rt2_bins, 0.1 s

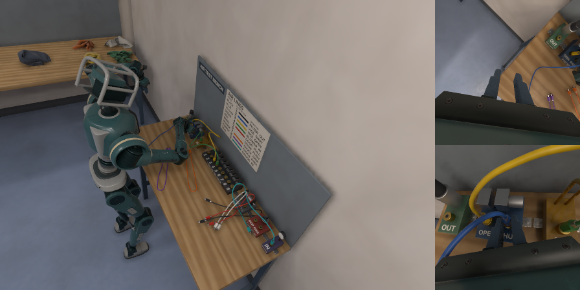R 585 114 64, 68 20 -71, 27 -96 -1, 16. L 334 383 283, 25 14 -96, 46 -89 0, 27. Base. Camera -138 -1104 1344, 44 56 -70, 85 -51 13

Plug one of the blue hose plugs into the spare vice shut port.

0 128 128 126 128 128 128 255 128 128 128 128 128 128 193 128 128 128
